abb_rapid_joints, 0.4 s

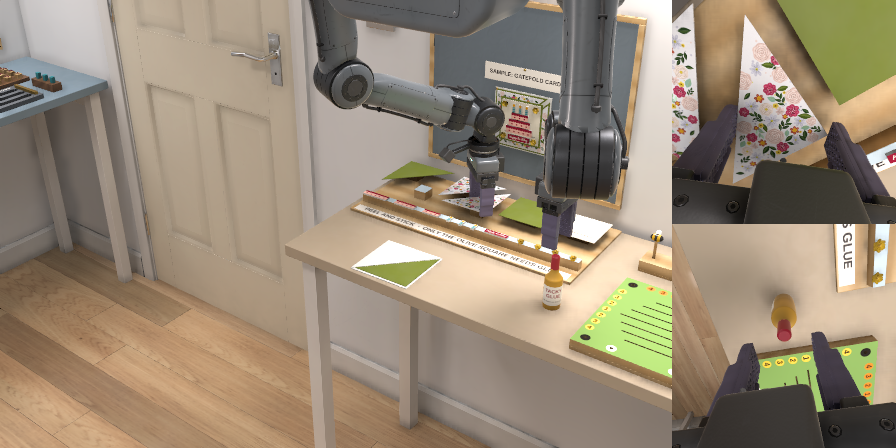R joints -40 19 -19 122 -7 -78 -57, 162 -183 157, 0 1 -100, 100 0 0, 50. L joints 3 3 -25 70 -13 -71 -8, 385 107 45, 0 0 -100, -70 -71 0, 82. Torso joints 772. Base. Camera -1146 -764 963, 67 57 -48, 63 -77 -4
T_ROB_R: MoveAbsJ [-40.2,18.5,-19.0,122.1,-6.6,-78.3,-57.2], vmax, fine, tool0;
T_ROB_R: g_MoveTo 50.1;
T_ROB_L: MoveAbsJ [3.1,3.2,-24.9,70.1,-13.0,-70.9,-7.6], vmax, fine, tool0;
T_ROB_L: g_MoveTo 82.1;
Set_torso [772.4];
Set_base [0.0,0.0,0.0];

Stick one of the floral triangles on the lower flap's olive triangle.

T_ROB_R: MoveAbsJ [-40.3,18.6,-19.1,122.1,-6.5,-78.3,-57.1], vmax, fine, tool0;
T_ROB_L: MoveAbsJ [-5.0,5.7,-24.8,84.5,-13.8,-77.1,-5.9], vmax, fine, tool0;
T_ROB_L: g_MoveTo 81.5;
Set_base [-0.1,0.0,0.0];
